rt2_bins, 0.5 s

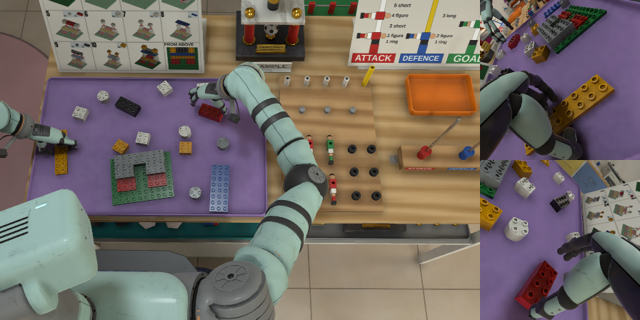R 574 -151 856, 0 0 -100, 35 94 1, 76, tips 13 -5 104, 20 84 105, 5 84 105. L 457 246 807, -17 -3 -99, -17 99 0, 28, tips 13 -12 91, 13 -67 91, 5 -36 62. Base. Camera 19 -237 1949, 35 0 -94, 1 -100 0

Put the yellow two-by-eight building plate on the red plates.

0 128 128 128 128 128 128 15 128 128 128 128 128 128 128 128 128 128 128 128 128 128 128 192 129 124 128 128 132 128 128 128 128 128 128 128
